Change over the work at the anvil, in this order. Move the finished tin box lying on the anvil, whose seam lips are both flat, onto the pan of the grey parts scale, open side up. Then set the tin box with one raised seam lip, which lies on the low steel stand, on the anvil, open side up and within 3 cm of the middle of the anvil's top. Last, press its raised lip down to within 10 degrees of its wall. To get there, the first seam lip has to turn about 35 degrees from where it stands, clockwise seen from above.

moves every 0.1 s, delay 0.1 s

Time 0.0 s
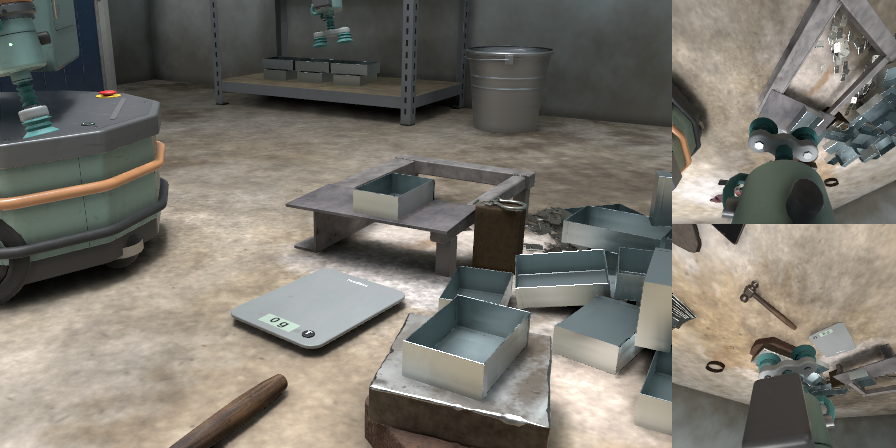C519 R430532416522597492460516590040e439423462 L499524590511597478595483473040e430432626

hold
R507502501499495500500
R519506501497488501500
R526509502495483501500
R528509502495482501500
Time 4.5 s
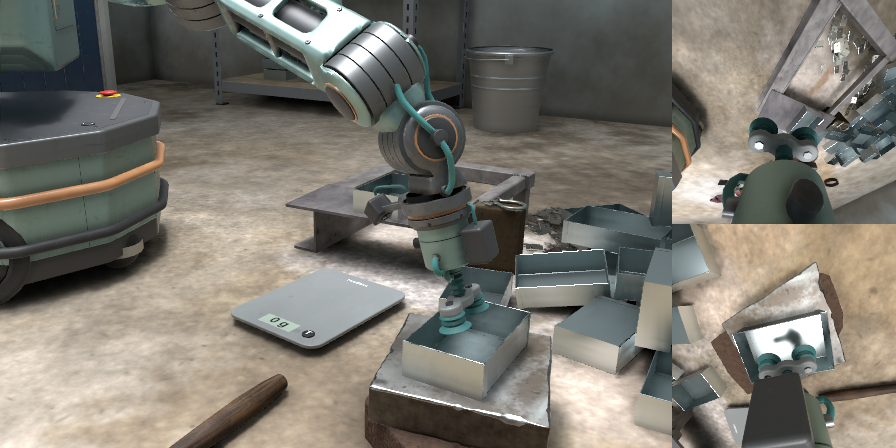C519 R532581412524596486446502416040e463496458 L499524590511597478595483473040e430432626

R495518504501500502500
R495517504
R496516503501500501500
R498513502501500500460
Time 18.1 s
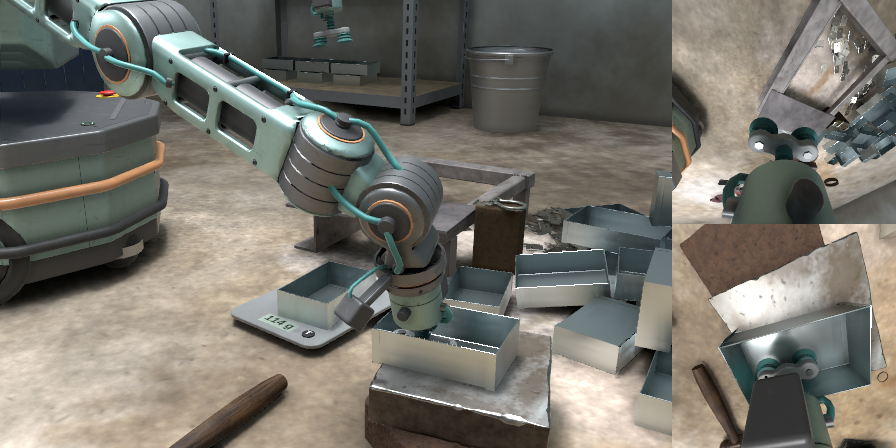C519 R523593412518597515587492451000e450515445 L499524590511597478595483473040e431431626

R501501501501500499530
R501502501501500500500
R501502500501500500500
hold
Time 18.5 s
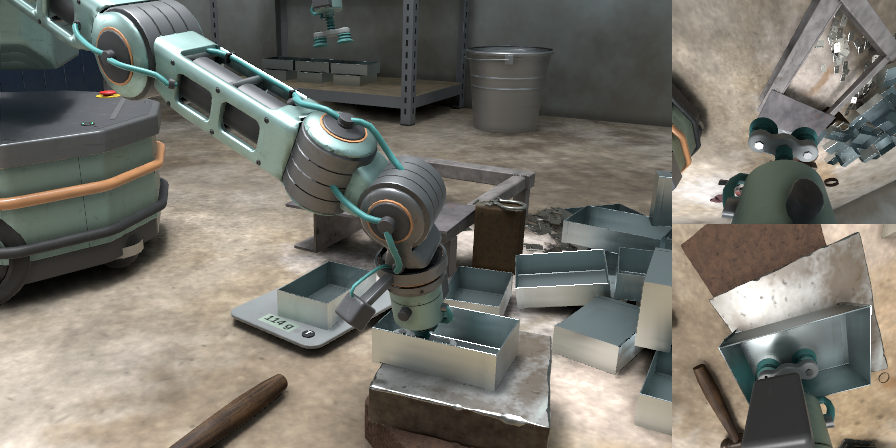C519 R523593413516597516587493451040e450515446 L499524590511597478595483473040e430431626

R500501500
hold
hold
Re501497496
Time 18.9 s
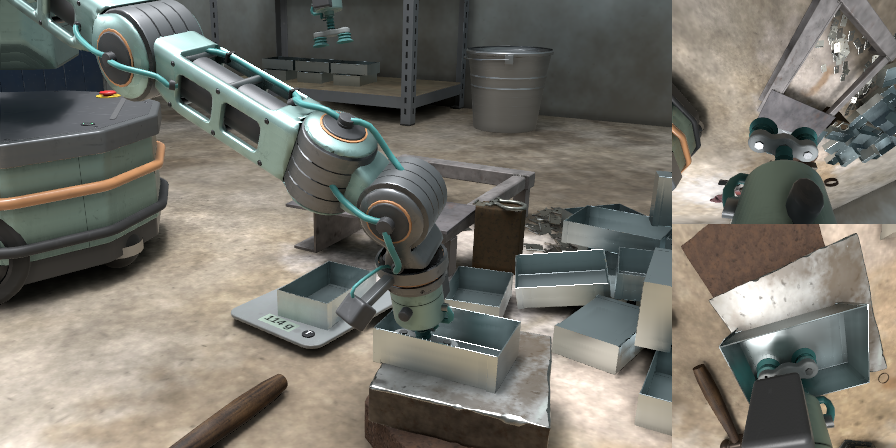C519 R524593412517597516587493451040e451515446 L499524590511597478595483473040e430431626

R500500501
R500494501501501500500e504480494
R501485501501503500500e507466493
R501480501501507501500e507464494
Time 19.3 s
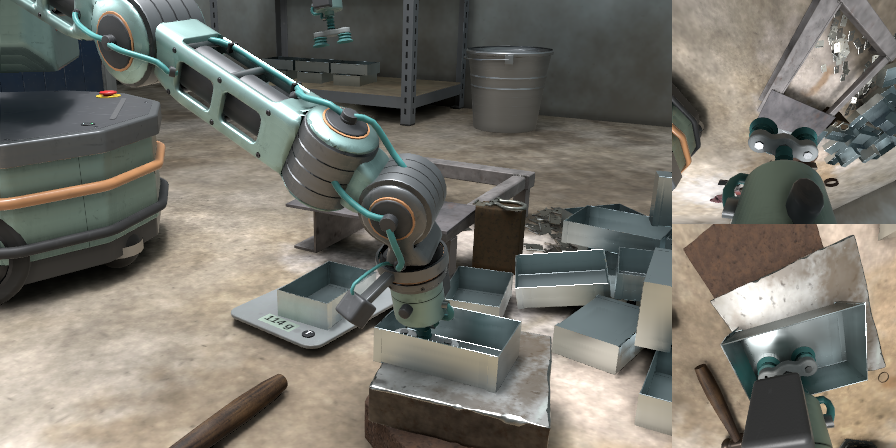C519 R524591413517597516586493450040e451511445 L499524590511597478595483473040e430432626

R501480500502513502500e506468496
R501481500503516503500e504472497
R501481500503517503500
R502485501501517502500
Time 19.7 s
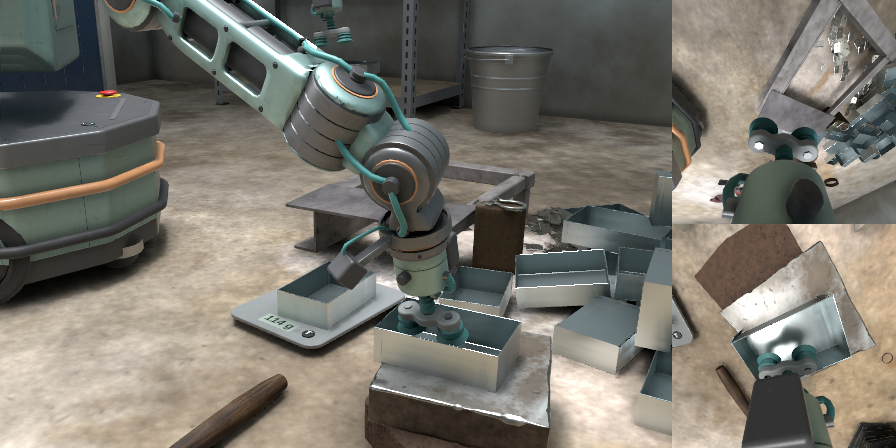C519 R524583413517597516575498434040e454497443 L499524590511597478595483473040e430432626

R502490501498516501500
R501493502496516500500
R500495501495517499500
R500496501495517498500
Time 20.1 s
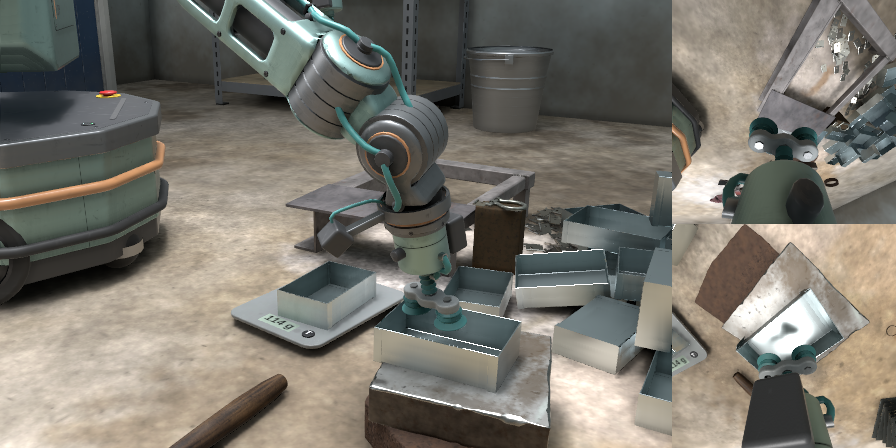C519 R525579413520598508557496418040e456486444 L499524590511597478595483473040e430432626

R500497502495516498500
R500497502495516498500
R500498502495516497500
R500499501495516496500
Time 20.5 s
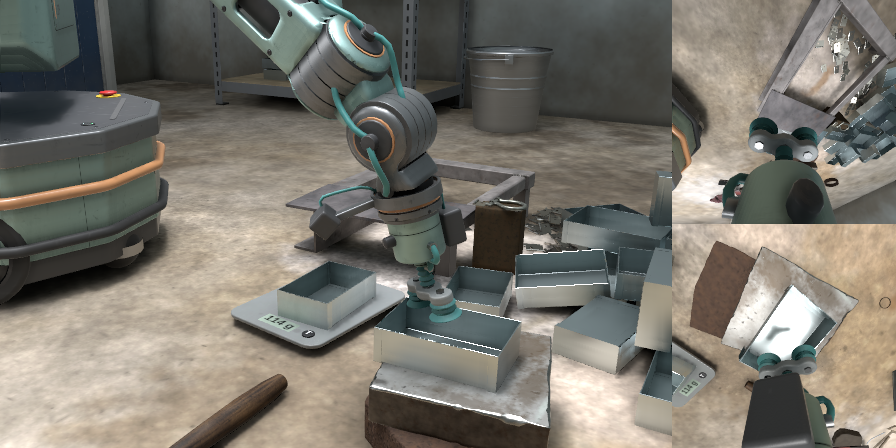C519 R525578414524597496535488407040e457478446 L499524590511597478595483473040e430432626

R500499501495515496500
R500499501496511497500
R500499501498505498500
hold
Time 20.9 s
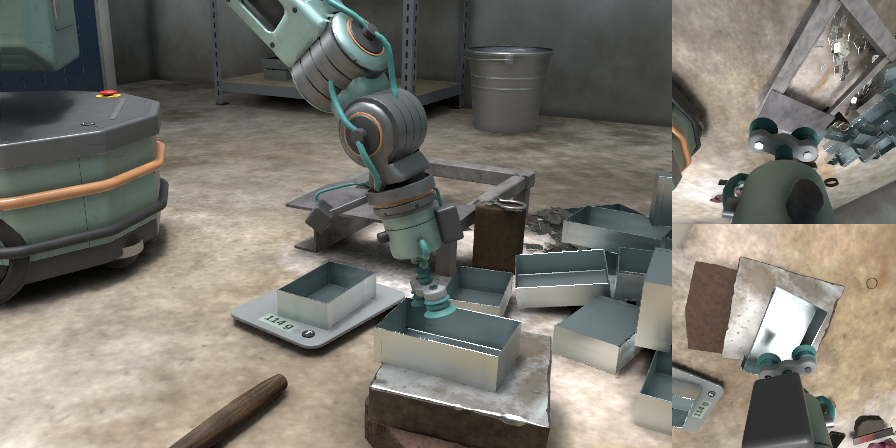C519 R524578414527595485516480403040e458474448 L499524590511597478595483473040e430432626

hold
R500502501500500501500
R499511501501500502500
R498520502502499503500
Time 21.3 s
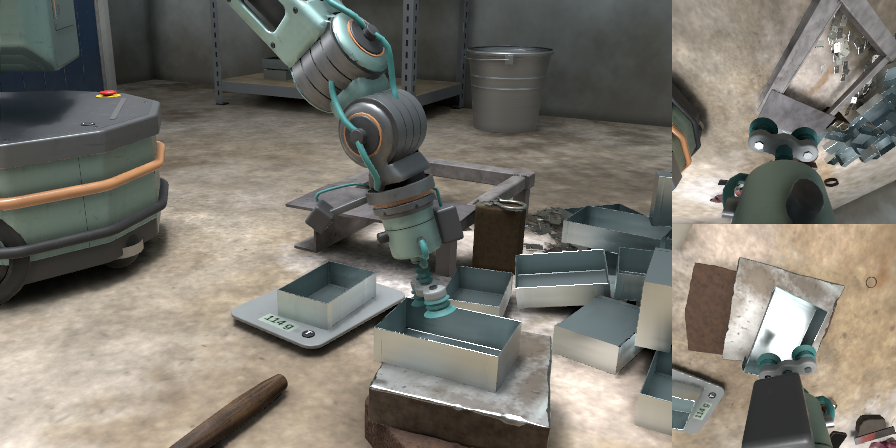C519 R524578415527595485516480403040e458474448 L499524590511597478595483473040e430432626

R498522504502499503500
R498518507501500502500
R498515507501500502500
R498514506
